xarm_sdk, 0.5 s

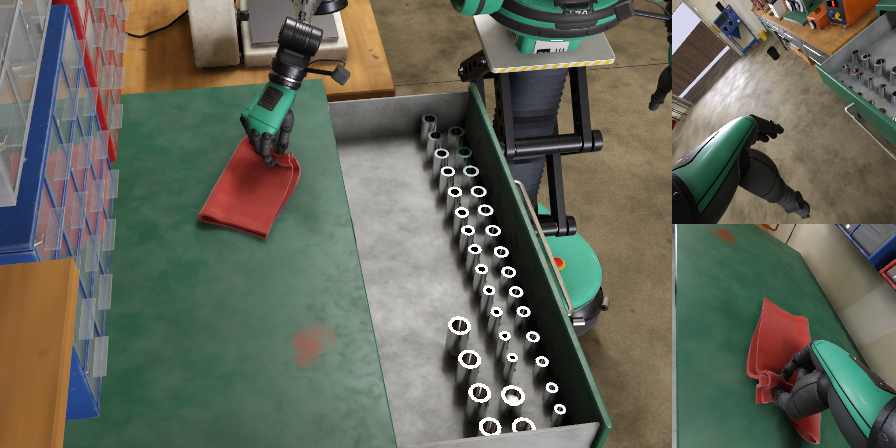R 391 -643 153, 1 0 -100, 72 -69 0, 0, tips 16 35 122, 16 57 123, 6 43 64, -10 41 57, -21 41 52. L 565 -15 301, 0 0 -100, -100 0 0, 96, tips 15 12 123, 21 -106 124, 4 -106 125, -13 -107 122, -28 -104 102. Camera 1527 -684 1181, -68 9 -73, 13 99 0
right.set_servo_cartesian([391.1, -642.9, 153.0, 179.7, -0.3, 46.2])
right.set_gripper_position(3)
right.move_thumb(15.5, 34.9, 122.5)
right.move_index(16.2, 57.1, 123.4)
right.move_middle(6.4, 43.3, 64.4)
right.move_ring(-9.7, 40.9, 57.2)
right.move_little(-21.5, 40.6, 52.0)
left.set_servo_cartesian([565.2, -15.1, 301.0, -180.0, 0.0, -89.9])
left.set_gripper_position(850)
left.move_thumb(15.1, 12.0, 123.1)
left.move_index(21.1, -105.7, 124.2)
left.move_middle(4.0, -106.2, 125.3)
left.move_ring(-12.5, -106.9, 121.5)
left.move_little(-28.1, -104.4, 102.2)

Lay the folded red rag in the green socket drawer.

right.set_servo_cartesian([395.9, -649.0, 148.7, 180.0, -0.2, 46.1])
right.set_gripper_position(4)
right.move_thumb(16.7, 45.2, 120.6)
right.move_index(17.3, 49.0, 121.4)
right.move_middle(6.4, 44.3, 63.1)
right.move_ring(-10.7, 42.3, 55.8)
right.move_little(-21.2, 40.7, 51.9)
left.set_servo_cartesian([566.0, -16.2, 300.6, -180.0, 0.0, -89.9])
